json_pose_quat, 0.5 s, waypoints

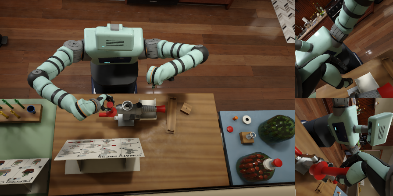R 493 -40 1097, 17 54 -82, -95 31 0, 16, tips 12 23 104, 17 53 106, 3 50 105. L 378 180 1077, 26 11 -96, 94 19 27, 24, tips 13 -21 104, 17 -57 105, 3 -58 105. Base. Camera 895 -32 2173, -37 15 -92, 11 99 12
{"right": {"position": [0.493, -0.040, 1.097], "rotation": [0.239, -0.561, 0.773, 0.175], "gripper": 0.016, "thumb": [0.012, 0.023, 0.104], "index": [0.017, 0.053, 0.106], "middle": [0.003, 0.050, 0.105]}, "left": {"position": [0.378, 0.180, 1.077], "rotation": [0.065, 0.625, 0.768, 0.125], "gripper": 0.024, "thumb": [0.013, -0.021, 0.104], "index": [0.017, -0.057, 0.105], "middle": [0.003, -0.058, 0.105]}, "base": [0.000, 0.000, 0.000]}

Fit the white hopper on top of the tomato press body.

{"right": {"position": [0.422, -0.181, 0.981], "rotation": [0.224, -0.565, 0.776, 0.169], "gripper": 0.002, "thumb": [0.015, 0.043, 0.097], "index": [0.017, 0.038, 0.101], "middle": [0.004, 0.044, 0.103]}, "left": {"position": [0.378, 0.179, 1.077], "gripper": 0.025, "thumb": [0.013, -0.021, 0.105], "index": [0.017, -0.058, 0.105], "middle": [0.003, -0.057, 0.105]}}
